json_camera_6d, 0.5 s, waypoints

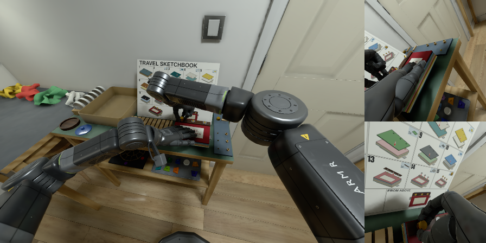R -2 -18 575, -3 73 68, 79 -40 47, 13, tips 13 32 124, 24 59 125, 6 60 125, -10 43 56, -22 42 51. L -24 117 499, 10 67 74, -77 52 -37, 30, tips 56 -104 75, 27 -143 97, 5 -153 102, -18 -145 98, -40 -123 85. Base. Head 4 33. Camera 1258, -1 -73 -68
{"right": {"position": [-0.002, -0.018, 0.575], "rotation": [-0.617, -0.552, 0.562, 0.787, -0.403, 0.468], "gripper": 0.013, "thumb": [0.013, 0.032, 0.124], "index": [0.024, 0.059, 0.125], "middle": [0.006, 0.060, 0.125], "ring": [-0.010, 0.043, 0.056], "little": [-0.022, 0.042, 0.051]}, "left": {"position": [-0.024, 0.117, 0.499], "rotation": [0.626, 0.535, -0.567, -0.773, 0.518, -0.366], "gripper": 0.030, "thumb": [0.056, -0.104, 0.075], "index": [0.027, -0.143, 0.097], "middle": [0.005, -0.153, 0.102], "ring": [-0.018, -0.145, 0.098], "little": [-0.040, -0.123, 0.085]}, "base": [0.000, 0.000, 0.000], "head": [0.068, 0.571]}

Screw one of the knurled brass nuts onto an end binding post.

{"right": {"position": [-0.002, -0.019, 0.576], "rotation": [-0.959, -0.215, 0.182, 0.280, -0.646, 0.710], "gripper": 0.021, "thumb": [0.013, 0.028, 0.123], "index": [0.024, 0.064, 0.125], "middle": [0.006, 0.065, 0.124], "ring": [-0.010, 0.043, 0.056], "little": [-0.021, 0.041, 0.052]}, "left": {"position": [-0.027, 0.126, 0.505], "rotation": [0.628, 0.527, -0.573, -0.777, 0.472, -0.417], "gripper": 0.015, "thumb": [0.056, -0.104, 0.075], "index": [0.027, -0.143, 0.097], "middle": [0.005, -0.131, 0.121], "ring": [-0.018, -0.144, 0.098], "little": [-0.040, -0.122, 0.086]}, "base": [0.000, 0.000, 0.000], "head": [0.068, 0.572]}
